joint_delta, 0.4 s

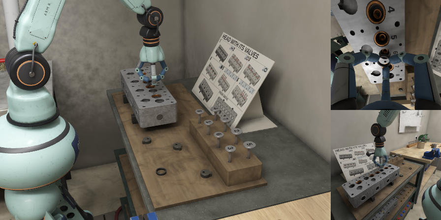R joints -14 18 116 -2 42 55, 409 106 157, -1 0 -100, 78 -63 -1, 26, tips 0 -25 133, 15 8 131, -18 11 133. Torso joints 313. Base. Camera 147 -1128 681, 21 86 -45, 97 -26 -4

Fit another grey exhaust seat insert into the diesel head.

R501517508499474497486t500510494i489495493m510489492 B500500500
